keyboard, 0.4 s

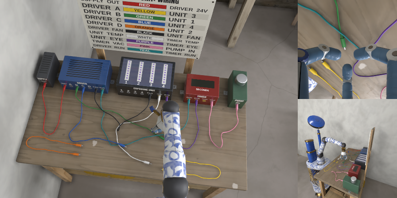R 80 1393 470, -6 100 -2, 95 6 30, 25, tips 0 -20 133, 18 10 133, -18 10 133. Base. Camera 1478, 0 91 42, 100 0 0

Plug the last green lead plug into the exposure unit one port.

> a60 f29 s14 i2 q19 l3 x1
